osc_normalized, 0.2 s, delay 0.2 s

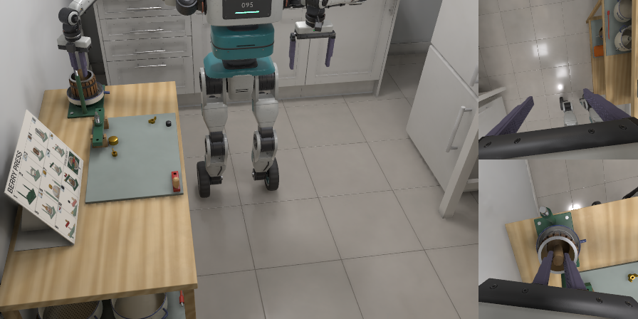R 137 -714 152, 0 0 -100, 35 94 0, 27. L 492 181 335, 0 0 -100, 0 -100 0, 128. Base. Camera 2143 -367 1354, -74 13 -66, 16 99 1

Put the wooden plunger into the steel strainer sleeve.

[0.001, 0.000, -0.019, 0.000, 0.000, 0.000, 0.35, 0.000, 0.000, 0.000, 0.000, 0.000, 0.000, -1.00, 0.000, 0.000, 0.000]
